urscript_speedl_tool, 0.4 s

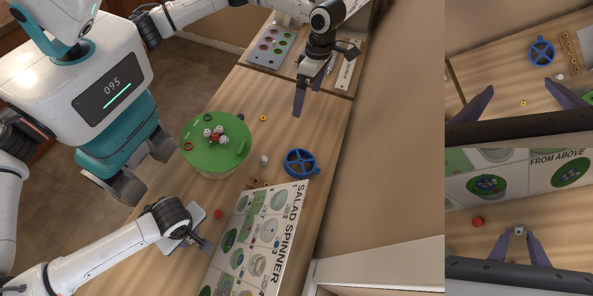R -107 701 107, 0 100 0, -69 0 -72, 40. L 269 543 503, 11 99 -8, -60 0 -80, 128. Base. Camera 745, -1 86 51, 100 1 0

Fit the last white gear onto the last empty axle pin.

speedl(in_tool([-0.002, 0.000, 0.041, -0.01, 0.02, 0.00]), a=5) # right
rq_move(176) # right
speedl(in_tool([0.000, 0.000, 0.000, 0.00, 0.00, 0.00]), a=5) # left
rq_move(0) # left
set_base([0.000, 0.000, 0.000])
